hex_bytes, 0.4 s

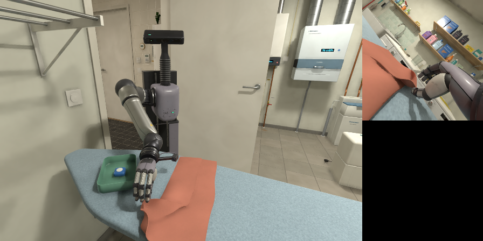R -89 360 381, -1 77 -64, -1 -64 -77, 28, tips 12 19 104, 17 60 106, 3 60 105, -11 61 102. Camera 1279, 0 33 94, 100 -1 0

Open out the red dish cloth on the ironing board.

80F803829800800800CF980185B8008007997F78007AE8018007A5800
